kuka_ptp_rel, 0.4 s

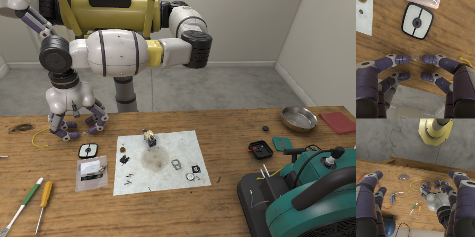R joints 129 40 -95 106 -56 100 146, 549 -238 1170, 0 0 -100, -21 98 0, 202, tips 29 -117 235, 29 116 235, -29 116 235, -29 -116 235. L joints 94 6 -85 81 -85 96 8, 678 -70 903, -3 -1 -100, 38 -92 0, 31, tips 29 29 211, 29 -28 211, -29 -28 210, -29 28 210. Torso joints 528. Camera 1317 226 1561, -73 10 -68, 8 100 5

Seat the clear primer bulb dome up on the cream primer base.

L: PTP_REL {A1 -0.01, A2 -0.01, A3 -0.01, A4 -0.05, A5 0.00, A6 0.00, A7 -0.04}
L: GRIP(8.7)
L: SET_thumb({thumb_x 0.0, thumb_y -13.4, thumb_z -1.0})
L: SET_index({index_x 0.0, index_y 12.0, index_z 0.1})
L: SET_middle({middle_x 0.0, middle_y 11.2, middle_z 0.0})
L: SET_ring({ring_x 0.0, ring_y -12.1, ring_z 0.1})
